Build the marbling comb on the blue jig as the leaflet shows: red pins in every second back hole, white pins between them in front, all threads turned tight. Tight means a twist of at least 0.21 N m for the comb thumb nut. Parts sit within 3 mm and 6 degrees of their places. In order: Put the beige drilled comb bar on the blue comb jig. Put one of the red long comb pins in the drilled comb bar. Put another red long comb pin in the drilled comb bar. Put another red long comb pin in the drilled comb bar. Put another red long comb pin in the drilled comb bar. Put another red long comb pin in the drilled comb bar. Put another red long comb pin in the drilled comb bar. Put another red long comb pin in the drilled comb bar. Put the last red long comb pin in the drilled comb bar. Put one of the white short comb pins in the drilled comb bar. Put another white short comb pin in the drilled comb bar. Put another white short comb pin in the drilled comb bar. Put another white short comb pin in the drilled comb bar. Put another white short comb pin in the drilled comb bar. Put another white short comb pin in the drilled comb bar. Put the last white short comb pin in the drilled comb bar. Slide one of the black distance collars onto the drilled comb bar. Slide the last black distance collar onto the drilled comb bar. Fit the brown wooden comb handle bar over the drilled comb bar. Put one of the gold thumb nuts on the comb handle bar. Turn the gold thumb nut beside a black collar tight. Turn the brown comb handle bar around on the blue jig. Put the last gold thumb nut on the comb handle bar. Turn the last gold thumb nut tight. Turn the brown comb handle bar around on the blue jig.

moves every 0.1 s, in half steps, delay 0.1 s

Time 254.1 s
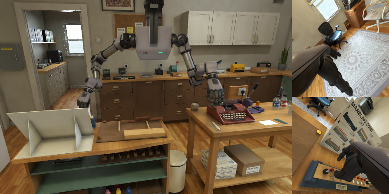C518 R389624555485599503490502400018t515523624i522569626m505544574r489540566l473538559e390541651 L600590507500600500502500600096t515512623i526395624m505394625r484394622l460398603e602579604

R595504510498476476500
R587512510498478478500
R570524508497482482500
R537538504498490490500
R514536500
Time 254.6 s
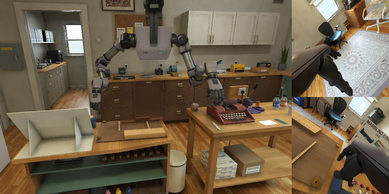C518 R412627558503600500510500401018t515523624i522569626m505544574r489540566l473538559e397548657 L601590507500600500502500600096t515512623i526395624m505394625r484394622l460398603e602579604

R506520497500500498500
hold
R498500500
hold
B499503500
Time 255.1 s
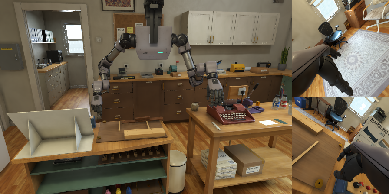C518 R413631558504600501511500401018t515523624i522569626m505544574r489540566l473538559e403554658 L601590507500600500502500600096t515512623i526395624m505394625r484394622l460398603e602579604

B498512501
B496524501
B494537502
B492548502
B490556503
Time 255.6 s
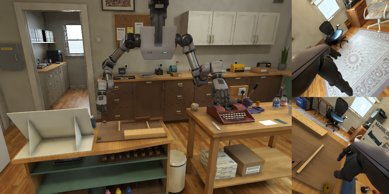C518 R424631559504600501511500401018t515523624i522569626m505544574r489540566l473538559e412554659 L612590509500600500502500600096t515512623i526395624m505394625r484394622l460398603e611579605

B489562503
B489564503
B490563503
B490560503
B491554503
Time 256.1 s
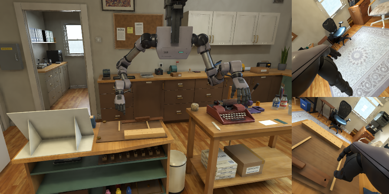C518 R462631563504600501512500401018t515523624i522569626m505544574r489540566l473538559e451554663 L651590516500600500501500600096t515512623i526395624m505394625r484394622l460398603e651579613

R500500500 B493544502
B494534502
B496523501
B498510500
hold
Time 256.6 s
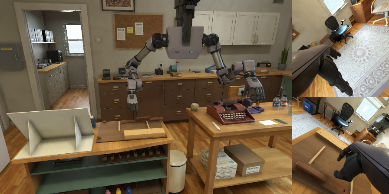C518 R479632566504600501513500401018t515523624i522569626m505544574r489540566l473538559e466554665 L668590519500600500500500600096t515512623i526395624m505394625r484394622l460398603e667578616

hold
hold
hold
hold
hold
Rt500499500i500502500
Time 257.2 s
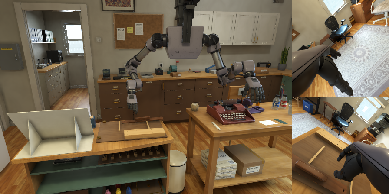C518 R478631566504600501513500401018t515523624i522569626m505544574r489540566l473538559e466554665 L667590519500600500500500600096t515512623i526395624m505394625r484394622l460398603e667579616

Rt500493501i501510502m500500509
Rt500480502i502519502m500507530
Rt501474501i503529500m500535547
Rt501474498i503526497m500555539
Rt500483497m500549520
Rt500491497m500531503
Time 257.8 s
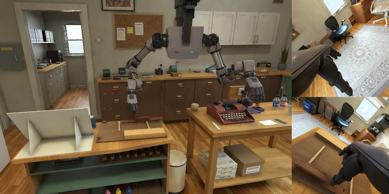C518 R478631566504600501513500401075t515497626i525600626m505574622r489540566l473538559e466554665 L667590519500600500500500600096t515512623i526395624m505394625r484394622l460398603e667579616

Rm500514500
hold
Rt500499500
R505498503t500508502i500498501m500498500
R521496515t500512502i499494501m500494500
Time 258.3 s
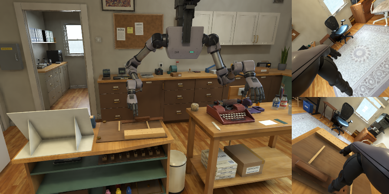C518 R478631566504600501513500401096t515488623i526604625m505606626r489540566l473538559e466554665 L667590519500600500500500600096t515512623i526395624m505394625r484394622l460398603e667579616

R540498530t500514501i499491501m500491500
R558520545t500511500i499490500m500489500
R563540546t500510500i499490500m500489500
R544548533t500510500i499491500m500489500
R519544515t500511500i499490500m500489500
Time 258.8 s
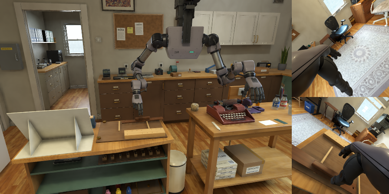C518 R489635574504600500513500401072t515505625i525591626m505593625r489540566l473538559e480560674 L667590519500600500500500600096t515512623i526395624m505394625r484394622l460398603e667579616

R503528504500498500500t500511500i499491500m500489500
R500512500t500510500i499491500m500489500
Rt500508500i499491500m500489500
Rt500502500i499494500m500495500
Rt500502500i499494500m500495500
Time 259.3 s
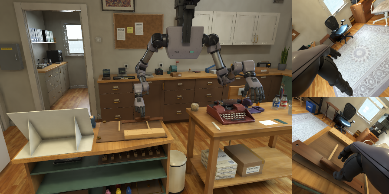C518 R492641576504600501513500401040t515521625i523577626m505576626r489540566l473538559e487564675 L667590519500600500500500600096t515512623i526395624m505394625r484394622l460398603e667579616

Rt500503499i500496499m500498499
Rt500508498i500494498m500495498r500500498l500500498
Rt500501500i500498500m500499500r500500501l500500501
R502504500i500501501r500500501l500500501
R502516500i500502501
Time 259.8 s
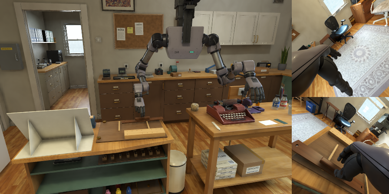C518 R492641576504600501513500401027t515527624i522569625m505570624r489540565l473538558e487564675 L667590519500600500500500600096t515512623i526395624m505394625r484394622l460398603e667579616

R504530499t500501500i500498500m500499500
R504532499t500505500i499494500m500495500
R504526497i499494500
R502516500t500505500i499494500m500495500
R500506500t500504500i499493499m500495500
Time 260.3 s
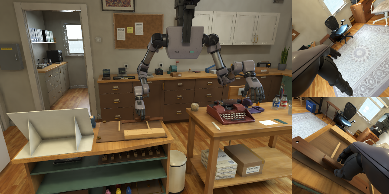C518 R493648576504600501514500401023t515528624i522565626m505567625r489540566l473538560e491568673 L667590519500600500500500600096t515512623i526395624m505394625r484394622l460398603e667579616

Rt500504500i499493500m500495500
Rt500504500i500498500m500495500
Rt500499500m500495500
Ri500500499m500497500
Rt500510497i499492498m500496498r500500499l500500499
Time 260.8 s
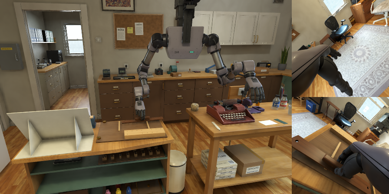C518 R493648575504600501513500401016t515530625i522561626m505560626r489540566l473538560e492568673 L667590519500600500500500600096t515512623i526395624m505394625r484394622l460398603e667579616

Rt501520494i499488497m500494496r500500497l500500497
Rt502525492i499487496m500491496
Rm500491496r500500497
Ri499487495r500500497l500500498
Rl500500498
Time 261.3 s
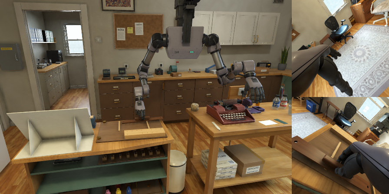C518 R493648576504600501513500401013t514532625i521559626m505560625r489540563l473538557e492568673 L667590519500600500500500600096t515512623i526395624m505394625r484394622l460398603e667579616

R500496500r500500497l500500498
R500476500l500500498
R499452496t504522492r500501497l500501498
R498436486500496500500
R495428470500494500500r500501498l500501498
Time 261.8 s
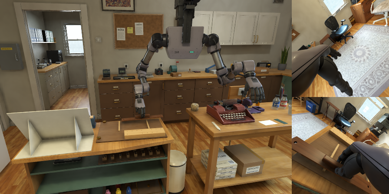C518 R493642575504600501514500401013t515532625i521559626m505560625r488541558l473538553e489566674 L667590519500600500500500600096t515512623i526395624m505394625r484394622l460398603e667579616

R491428449500488500500
R488432431500484502500r500501498l500501498
R487432421500484502500
R487434423500484500500
R483434424500484500500
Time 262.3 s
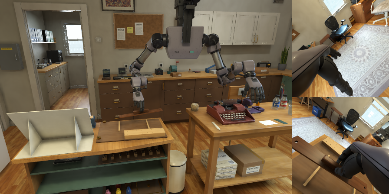C518 R490623559503600501526500403013t515532625i521559626m505560625r488542556l472540551e473562664 L667590519500600500500500600096t515512623i526395624m505394625r484394622l460398603e667579616

R481434424500486500500
R479434422498486500500
R479438426498486500500
R482454440500490502500
R486470456500492502500
